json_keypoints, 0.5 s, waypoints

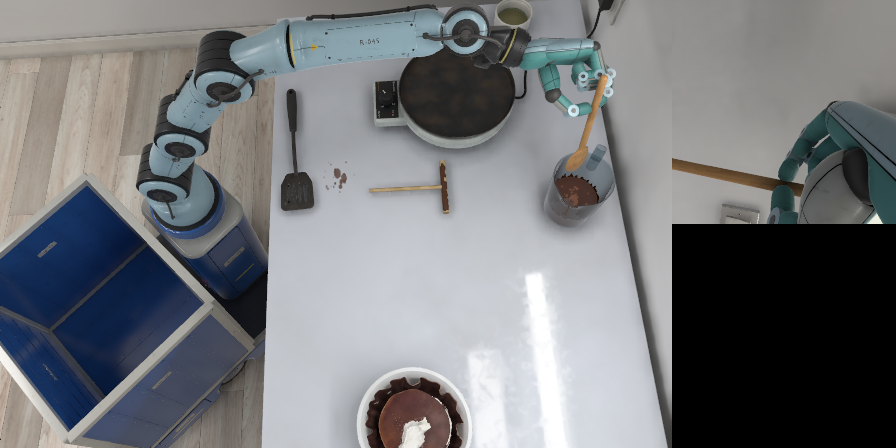R 783 -740 1259, -20 -89 -41, 94 -29 17, 0, tips 20 42 128, 22 67 131, 8 54 75, -12 51 66, -26 50 60. Camera 111 -906 2212, 22 33 -92, 70 -71 -9
{"arm": {"points": [807.0, -633.4, 1307.7, 773.3, -737.4, 1257.1, 792.1, -743.2, 1260.5], "thumb": [20.3, 42.4, 127.9], "index": [22.2, 66.7, 130.6], "middle": [7.8, 53.8, 74.5], "ring": [-12.1, 51.2, 66.3], "little": [-26.3, 50.0, 60.2]}}

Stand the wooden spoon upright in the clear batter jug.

{"arm": {"points": [833.3, -627.1, 1214.9, 793.1, -731.8, 1171.3, 812.1, -737.8, 1172.6], "thumb": [20.9, 47.3, 125.5], "index": [22.9, 62.5, 128.5], "middle": [7.8, 53.8, 75.5], "ring": [-11.9, 51.2, 67.2], "little": [-25.2, 50.0, 60.7]}}
